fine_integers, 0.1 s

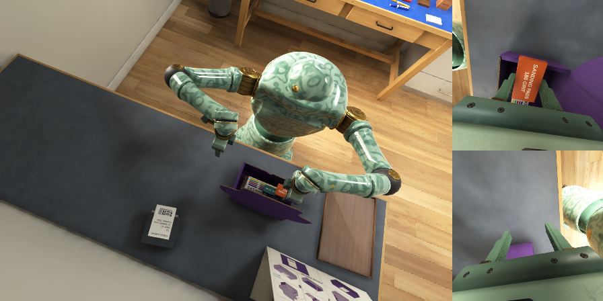R 470 -230 921, 0 2 -100, -100 1 0, 70. L 546 85 908, -1 1 -100, 100 -2 -1, 48. Base. Camera 848 -160 1780, -39 -5 -92, -36 93 10
46989,-23040,92063,-22045,22212,146,7040,54630,8486,90845,-22283,-21949,-20,4847,0,0,0

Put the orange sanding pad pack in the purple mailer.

46975,-23030,92074,-22040,22205,156,7040,54606,2046,90632,-22356,-22014,32,4409,-1,1,0
